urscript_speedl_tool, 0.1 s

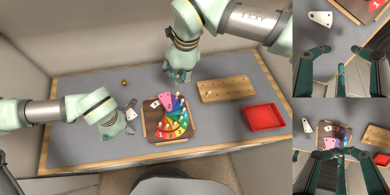R 85 440 289, 0 100 0, 99 -1 -13, 7, tips 0 -11 146, 10 6 146, -10 5 146. L -132 560 138, 0 100 0, 94 0 -33, 55, tips 0 35 147, 30 -18 146, -31 -18 146. Base. Camera 683, -5 90 43, 100 5 0

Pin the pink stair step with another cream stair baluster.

speedl(in_tool([-0.026, -0.015, 0.071, 0.00, 0.00, 0.00]), a=5) # right
rq_move(255) # right
set_thumb([0.000, 0.000, 0.000]) # right
set_index([0.000, 0.000, 0.000]) # right
set_middle([0.000, 0.000, 0.000]) # right
speedl(in_tool([0.000, 0.000, 0.000, 0.00, 0.00, 0.00]), a=5) # left
rq_move(157) # left
set_thumb([0.000, 0.000, 0.000]) # left
set_index([0.000, 0.000, 0.000]) # left
set_middle([0.000, 0.000, 0.000]) # left
set_base([0.000, 0.000, 0.00])
